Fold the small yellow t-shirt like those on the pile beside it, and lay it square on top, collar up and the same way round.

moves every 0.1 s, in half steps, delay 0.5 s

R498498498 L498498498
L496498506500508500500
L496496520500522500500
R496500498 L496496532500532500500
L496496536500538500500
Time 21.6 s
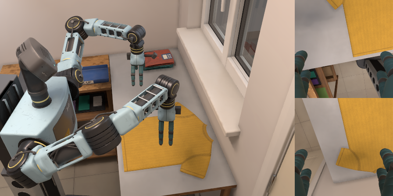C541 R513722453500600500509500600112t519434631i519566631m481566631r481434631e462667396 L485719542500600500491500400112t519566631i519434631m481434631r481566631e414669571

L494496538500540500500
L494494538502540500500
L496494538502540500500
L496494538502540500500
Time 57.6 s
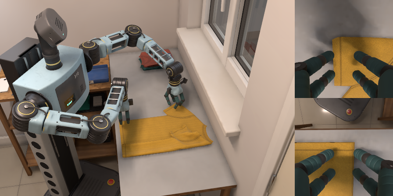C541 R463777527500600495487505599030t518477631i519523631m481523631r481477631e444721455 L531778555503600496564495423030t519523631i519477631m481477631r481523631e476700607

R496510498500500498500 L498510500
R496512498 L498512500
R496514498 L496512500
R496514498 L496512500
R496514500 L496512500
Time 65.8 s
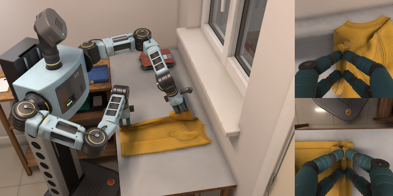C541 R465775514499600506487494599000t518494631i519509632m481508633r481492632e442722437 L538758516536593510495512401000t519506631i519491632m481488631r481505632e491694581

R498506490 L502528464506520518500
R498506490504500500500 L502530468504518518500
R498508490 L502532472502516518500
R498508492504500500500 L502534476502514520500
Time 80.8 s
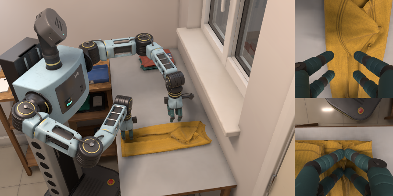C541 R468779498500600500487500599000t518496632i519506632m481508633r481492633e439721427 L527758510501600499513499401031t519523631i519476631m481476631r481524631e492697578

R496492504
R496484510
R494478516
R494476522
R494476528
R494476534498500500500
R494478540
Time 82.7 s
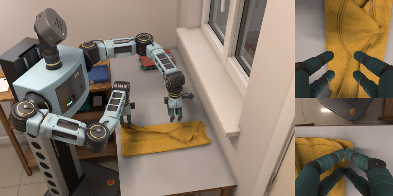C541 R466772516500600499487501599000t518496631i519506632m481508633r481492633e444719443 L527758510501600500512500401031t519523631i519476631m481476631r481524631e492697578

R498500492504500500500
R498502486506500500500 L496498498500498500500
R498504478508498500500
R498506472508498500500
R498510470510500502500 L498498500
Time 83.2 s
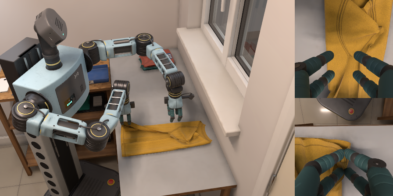C541 R466772517500600499487501599000t518496631i519506632m481508633r481492633e444719444 L527758510501600500512500401031t519523631i519476631m481476631r481524631e492697578

R498514468510500502500
R498518470508500502500
R500520470506500500500
R500520474506500500500
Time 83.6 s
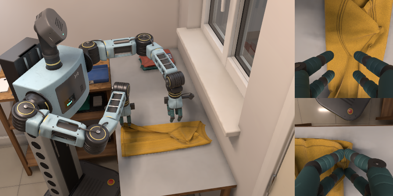C541 R466773514500600504486496599000t518496631i519506632m481508633r481492633e443720439 L526758509501600500513500401031t519523631i519476631m481476631r481524631e492697578

R500518480506500500500
R498512486
hold
hold
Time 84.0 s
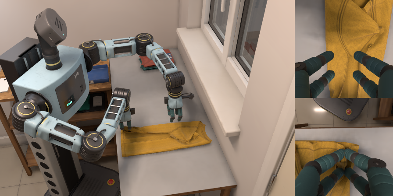C541 R466776509499600508487492599000t518496631i519506632m481508633r481492633e441722433 L527758510501600500513500401031t519523631i519476631m481476631r481524631e492697578

hold
R496498494498500500500
R494498490496500500500
R494500486494500500500
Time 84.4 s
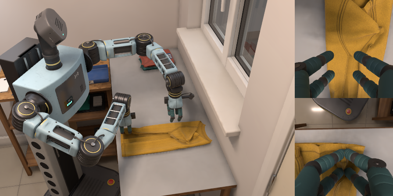C541 R466778507499599511487489598000t518496631i519506632m481508633r481492633e439724429 L527758510501600500513500401031t519523631i519476631m481476631r481524631e492697578

R494500484494500500500
R496500488
hold
hold
hold
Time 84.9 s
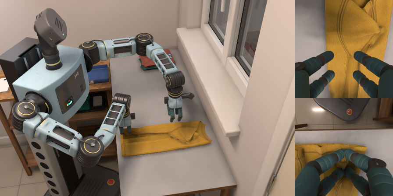C541 R466778506499600509487491599000t518496631i519506632m481508633r481492633e439723429 L527758510501600500513500401031t519523631i519476631m481476631r481524631e492697578

hold
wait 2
Rt501524484i500464473m500463472r500538471
Rt501509493i500481487m500479486r500521486
Rt500490498i500506497m500504496r500496496
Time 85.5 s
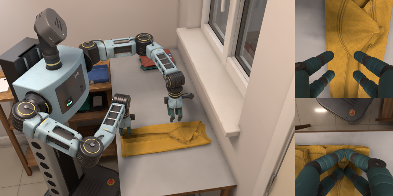C541 R465779504499600507487493599000t518496631i519506632m481508633r481492633e439723429 L527758510501600500513500401031t519523631i519476631m481476631r481524631e492697578

Rt500484499i500517499m500515498r500485498
Rt500481501i500519500m500517499r500482499
Rm500514501r500485501
Rt500495501i500506501m500506501r500494501
Ri500501500r500499500
hold
Rt500504499i500494499m500493499r500507499
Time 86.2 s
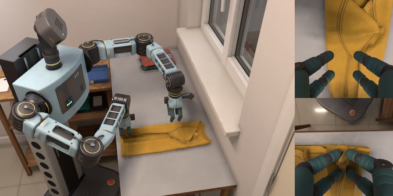C541 R465779504499600507487493599020t518482630i519518631m481518630r481482631e439723429 L527758510501600500513500401031t519523631i519476631m481476631r481524631e492697578

Rt500501500i500499500m500499500r500501500
hold
hold
Rt500499500r500498500
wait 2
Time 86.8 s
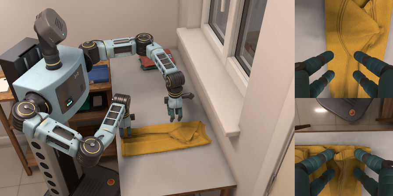C541 R465779504499600507487493599027t518478631i519522631m481521631r481479631e439723429 L527758510501600500513500401031t519523631i519476631m481476631r481524631e492697578

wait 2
R498496496498502498500
R498488492494502498500
R498480486492500498500
R500470484492496498500
R500464482494490498500
R500460484496486500500
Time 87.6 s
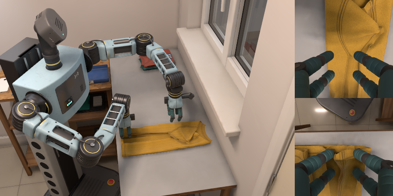C541 R466778504499600507487493599029t518477631i519522631m481522631r481477631e439723429 L527758510501600500513500401031t519523631i519476631m481476631r481524631e492697578

R500458484496482500500
R500458488496482500500
R498462490496484498500
R498466494496486500500
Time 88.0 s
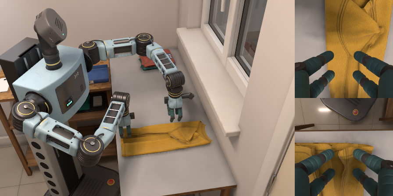C541 R466774502500600503485497599029t518477631i519522631m481522631r481477631e440720428 L527758510500600500513500401031t519523631i519476631m481476631r481524631e492697578

R498474496498490500500
hold
R498494500500496500500
hold
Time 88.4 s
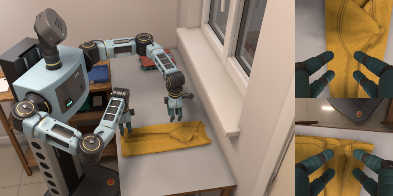C541 R466767499500600500474500597029t518477631i519522631m481522631r481477631e441717427 L527758510500600500513500401031t519523631i519476631m481476631r481524631e492697578

hold
hold
B500499503
B502495512
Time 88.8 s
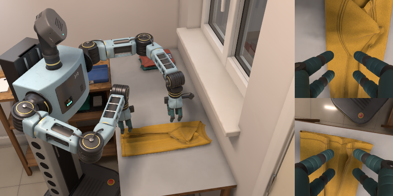C541 R466764499500600500471500596029t518477631i519522631m481522631r481477631e442715427 L527758510501600500513500401031t519523631i519476631m481476631r481524631e492697578

B504490526
B506485541
B507481553
B508477562
B510475568
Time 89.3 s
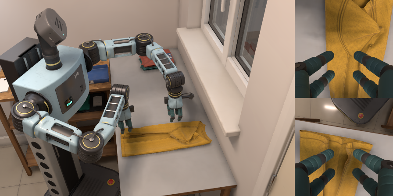C541 R466764499500600500469500595029t518477631i519522631m481522631r481477631e443715427 L527758510500600500514499401031t519523631i519476631m481476631r481524631e491697579

B511474572
B511474572
B510475569
R498498498 B509477563
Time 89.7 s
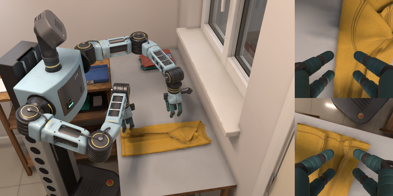C541 R467764503500600500455500589029t518477631i519522631m481522631r481477631e455715428 L525758524501600500530500404031t519523631i519476631m481476631r481524631e479697585

B507481553
B505485542
B504490528
B502495514
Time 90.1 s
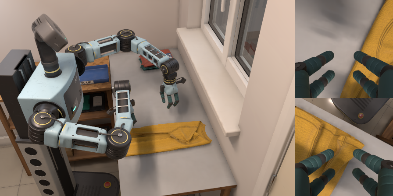C541 R468764508500600500438500579029t518477631i519522631m481522631r481477631e472715433 L521758539501600500547500412031t519523631i519476631m481476631r481524631e462697591

hold
hold
hold
hold
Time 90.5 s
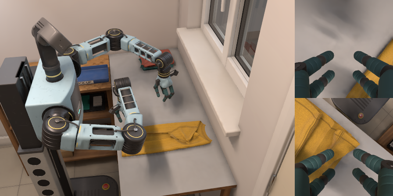C541 R468764512500600500427500568029t518477631i519522631m481522631r481477631e482715437 L515758551501600500561499421031t519523631i519476631m481476631r481524631e451697593

hold
R500500486500496500500t500497500i500503500m500503500r500498500 L486498490500494500500t500502500i500498500m500498500r500502500
R500500476500490498500 L474498482500488498500
R500498464500484498500t500498500r500498500 L462498474500482498500t500502500
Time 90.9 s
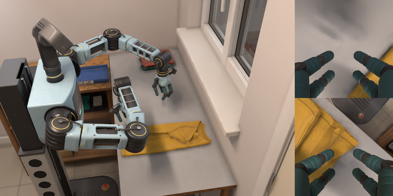C541 R468764512500600500426500568029t518477631i519522631m481522631r481477631e482715437 L514758552501600500561499421031t519523631i519476631m481476631r481524631e450697593

R500498458500482498500 L456500470500478498500
R500500454500480498500 L450500466500474498500
R500502452500478498500 L446502462498470500500
R500502448498476498500 L442504459498468500500
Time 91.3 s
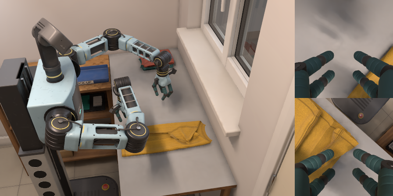C541 R468764511500600500426500567032t518476631i519524631m481524631r481476631e483715436 L514758551501600500562499422032t519524631i519476631m481476631r481524631e449697594

R500502448498474498500 L440504455498466498500
R500502446498472498500 L438506451500466498500
R498502448498470498500 L436506449500464498500
R498504450498470496500 L434510447498462498500
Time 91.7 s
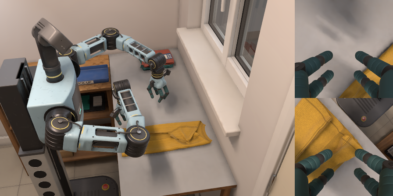C541 R468764503502600500418501557035t518474631i519525631m481525631r481475631e483714429 L505758545503600500574498433035t519525631i519475631m481475631r481525631e447697596

R498506452498470496500 L434510445498460498500
R498506454498468498500 L434512445498460498500
R498506458500468498500 L436512443498460498500
R496508462500470498500 L438514445498460498500e520506480
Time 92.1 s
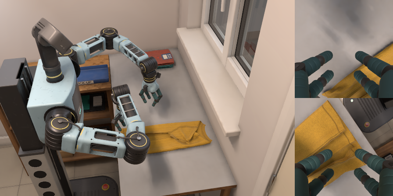C541 R468765496503600500411502545035t518474631i519525631m481525631r481475631e483713420 L497759539504600500584497447035t519525631i519475631m481475631r481525631e446698597

R496508466498470496500 L438516445498462498500e522508478
R496510470498470496500 L442518447498464498500e524510476
R496510474498472498500 L444520448498468498500
R496514478498474498500 L450526450498470498500
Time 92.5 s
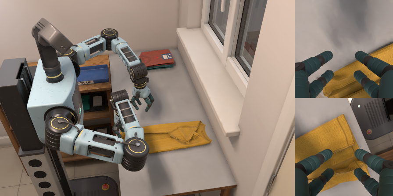C541 R468766488505600500404504528035t518474631i519525631m481525631r481475631e482712412 L486761530506600500594495467035t519525631i519475631m481475631r481525631e447699596

R496518480498476496500 L454532454498474498500
R494524484498476496500 L458538458498476498500
R492528488500478496500 L462540460498480496500
R492528490500482496500 L466536464498482496500
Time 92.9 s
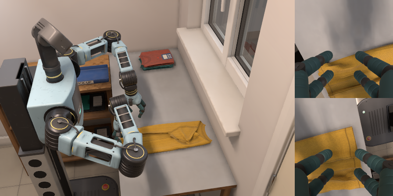C541 R468767482507600501401506510035t518474631i519525631m481525631r481475631e481712407 L476764521507600501599493489035t519525631i519475631m481475631r481525631e451701592

R494526492500484496500 L472532468498486496500
L480520480498490498500
R498508498 L490510490
hold
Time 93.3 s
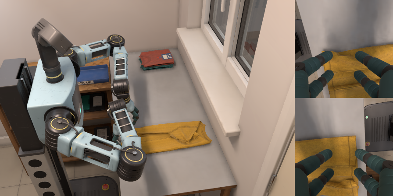C541 R468771479508600501401508494035t518474631i519525631m481525631r481475631e480712404 L468770512509600502599491506035t519525631i519475631m481475631r481525631e455706586

hold
L498500500
hold
hold
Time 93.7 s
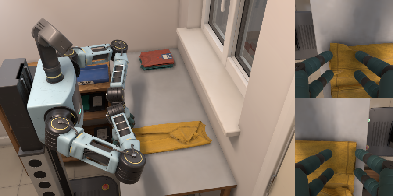C541 R467775478510600502401510487035t518474631i519525631m481525631r481475631e479713403 L465775508510599502599489512035t519525631i519475631m481475631r481525631e457709583

hold
R498500502
L498500502
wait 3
L498500498
R498504500 L498504498
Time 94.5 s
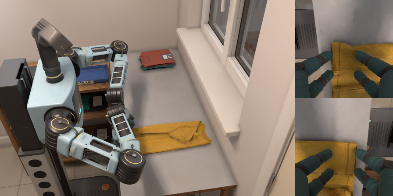C541 R467775478510599502401510487035t518474631i519525631m481525631r481475631e479713403 L464775508510599501599490513035t519525631i519475631m481475631r481525631e457709583

R498508500 L498510498
R498512500 L498512498
R498514500 L498514498
R498514498 L498514498
R498514498500500498500 L498514500
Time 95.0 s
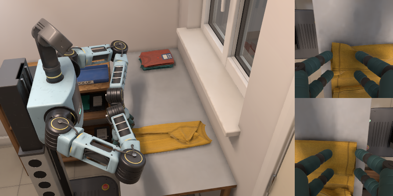C541 R467775478510599502401510487035t518474631i519525631m481525631r481475631e479714404 L464775508510599501599490513035t519525631i519475631m481475631r481525631e457709583

R498514498 L498514500
R498514500 L498514498
R498514500 L498514498
R498510500 L498512498
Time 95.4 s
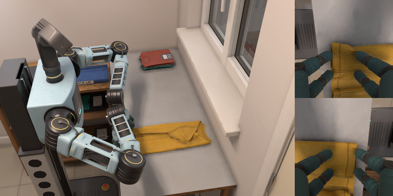C541 R467777478510599502401510487035t518474631i519525631m481525631r481475631e479715404 L464777508510599501599490513035t519525631i519475631m481475631r481525631e457711582

R498506500
hold
hold
hold
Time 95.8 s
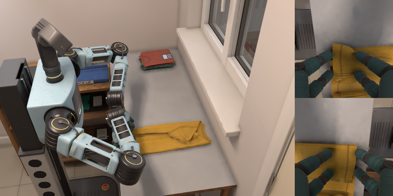C541 R467780478511599502401511487035t518474631i519525631m481525631r481475631e478716404 L464780508510599501599490513035t519525631i519475631m481475631r481525631e457712582

hold
R498502500 L500502500
R498504500i500501500 L500504500
hold
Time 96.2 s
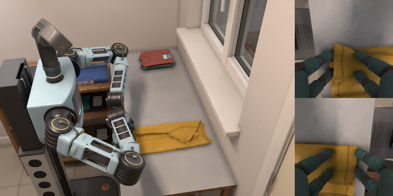C541 R467781478511599502401511487035t518474631i519525631m481525631r481475631e478716404 L464781508510599501599490513035t519525631i519475631m481475631r481525631e457712582

L498504500
R500504498i500501501
Lm500499501
Rm500501500 L500504500
R500504500
Lm500498501
Rt501500500
Ri500502501m500501500
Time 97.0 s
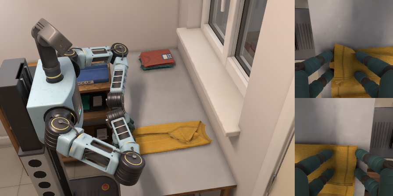C541 R467781478511599502401511487035t518474631i519525631m481525631r481475631e478716404 L464781508510599501599490513034t519525631i519475631m481475631r481526631e457713582

Li500499501
hold
Lm500497501
hold
Rt499500500
Li500498500
Rt500505500i500495500m500496500r500505500 Lt500495500i500505500m500504500r500496500
R502504500t500505500m500495500 L502504500m500505500
R504504500t500505500i500495500 L504504500t500495500r500496500
R506504500t500505500i500495500m500495500r500505500 L506502500t500495500i500505500m500505500r500496500
R508502500t500505500i500495500m500496500r500505500 L508502502t500495500i500505500m500504500r500496500
R508502500t500505500m500496500r500505500 L508502502t500495500i500505500m500504500r500496500
R506502500t500505500i500496500m500496500r500505500 L506504502t500495500i500505500m500504500r500496500
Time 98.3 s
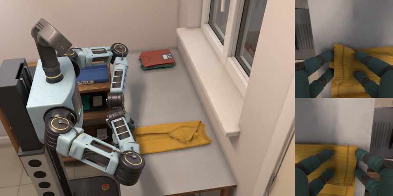C541 R467781478510599501401510487029t519478631i519523631m481523631r481477631e478716404 L464781508510600501599490513029t519522631i519477631m481477631r481523631e457713582

R506502500t500505500i500496500m500496500r500505500 L506502500t500495500i500505500m500504500r500496500
R506504500t500505500i500496500m500496500r500505500 L506502500t500495500i500505500m500504500r500496500
Rt500506500i500496500m500496500r500505500 L506502500t500495500i500505500m500504500r500496500
R504504500t500506500i500496500m500496500r500505500 L506504502t500495500i500505500m500504501r500496501
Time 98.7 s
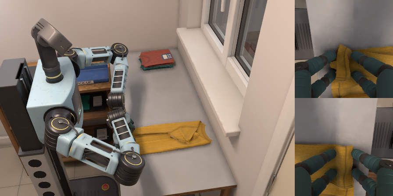C541 R468782478511599502401511487018t519483631i519517631m481519631r481482631e478716404 L465781508510599501599490513018t519516631i519482631m481482631r481519631e457713582

R504504500t500506499i500495500m500495500r500505500 L506504502t500495500i500505500r500496501
R504504500t500501499i500495500m500495500r500505500 Lt500494500i500505500m500499500r500501500
Ri500499500m500494500r500506500 L504504500t500494500i500506500
R502504500i500500499m500493499r500506499 L502504500t500498499i500507499
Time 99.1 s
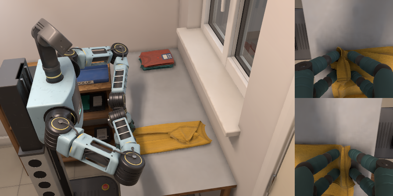C541 R469782478511599502401511487010t518488632i519514631m481515631r481487631e478716404 L467782508510599501599490513008t519511631i519487631m481486631r481515631e457712582

Rm500492499r500502499 Lt500493496i500510495m500509497r500492497
Rt500505498i500490497m500490496r500510496 L502504500t500483490i500525486m500524489r500477489
R500504500498500500500t500515493i500476489m500476487r500524487 Lt500475484i500536475m500534479r500466479
Rt500523487i500465478m500464476r500536476 L500502500t500473483i500539472m500534476r500465477
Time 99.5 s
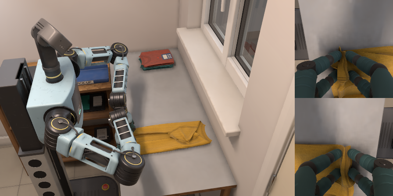C541 R470781479511599502401511487007t518489631i519513632m481514632r481489632e478716404 L467781508511599501599489513003t519508632i519489632m481487631r481513631e457712582

Rt500524486i500465475m500463473r500537473 Li500538472m500533477
hold
hold
hold
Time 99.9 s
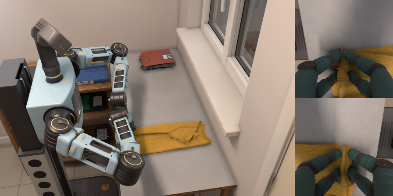C541 R470781479511599502401511487005t518490631i519511631m481512632r481491632e478716403 L467782508510599502599490513001t518507631i519490632m481491630r481510630e457712582

R500484500 L500484500
R502464500502500500500 L502464500
R506448502 L506448502
R508442502 L508442502500498498500
R514442502500500498500 L514442502
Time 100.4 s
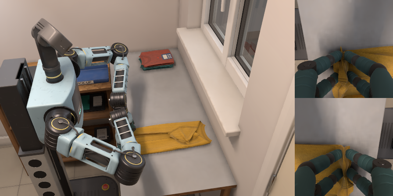C541 R470781479511599501401511487002t518491630i519509630m481511631r481493631e478716404 L467781508510599501599490513000t518506631i519490632m481491630r481510629e457712582

R518444502 L518444502502500498500
R524446502500500496500 L524446502502500496500
R528448504 L528448502
R532450504500500496500 L530450502500500496500
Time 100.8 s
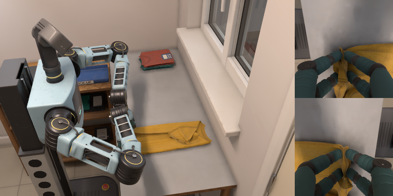C541 R471774479511599502401511487002t518491630i519509630m481511631r481493631e479713403 L469774508511599501599489513000t519506631i519490632m481491630r481509630e457709583

R534450504500500496500 L534450504500500496500
R540452506500500496500 L538452506500500496500
R544454506500500496500 L542454506500500496500
R546458506500500496500 L546458506500500496500
